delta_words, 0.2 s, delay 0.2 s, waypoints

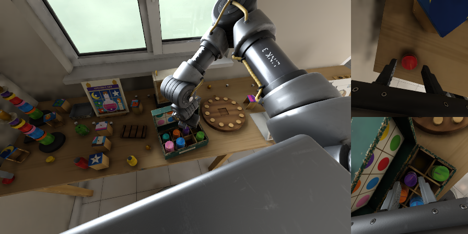R 55 534 336, 12 96 25, 91 0 -43, 39. L -782 621 108, 0 100 0, 96 0 28, 55. Base. Head -20 54. Camera 661, 0 81 58, 100 0 0

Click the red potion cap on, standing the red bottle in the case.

R right 0 tipaway 0 L left 1 down 20 tipaway 0 B500500500 E501500
